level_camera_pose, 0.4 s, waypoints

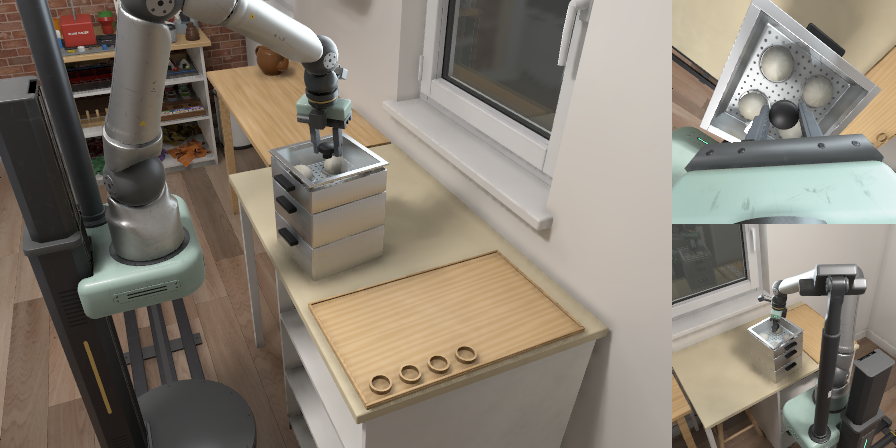R -24 561 1162, 6 99 13, 93 0 -37, 39. Base. Camera 837, 0 55 84, 100 1 0
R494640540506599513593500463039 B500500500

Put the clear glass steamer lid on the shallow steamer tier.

R494643540506599513593500463029
